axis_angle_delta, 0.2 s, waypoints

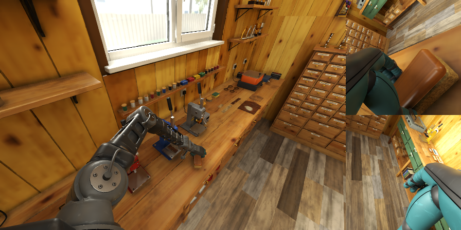R 529 38 627, 0 0 -100, 100 0 0, 96, tips 15 -12 123, 21 106 124, 4 106 125, -13 107 122. L 454 655 41, 11 34 -93, -96 28 -1, 49, tips 15 -14 124, 20 -79 126, 4 -78 126, -13 -78 121. Base. Head 80 37. Camera 175 86 867, 14 79 -60, 98 -17 0

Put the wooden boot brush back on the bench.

right position: 0.0 0.0 0.0
left position: 0.0 0.0 0.0; rotation: 0.72 -0.24 0.65 0.2; gripper: 3.5; thumb: -0.1 -0.7 -0.1; index: 0.0 0.3 0.0; middle: 0.0 0.2 0.0; ring: 0.0 0.1 0.0
head: -0.1 0.0
